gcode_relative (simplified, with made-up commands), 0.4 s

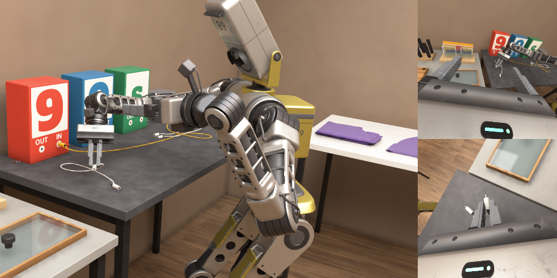R 523 -31 78, 1 64 -77, 100 -2 0, 11. L 403 366 353, 58 -80 -16, -81 -59 -2, 110. Base. Camera 504 1348 580, -22 -93 -28, -97 21 9

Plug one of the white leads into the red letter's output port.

T1 G91 G1 X16.9 Y-21.2 Z0.4 A0.1 B0.1 C-16.0 S0.2
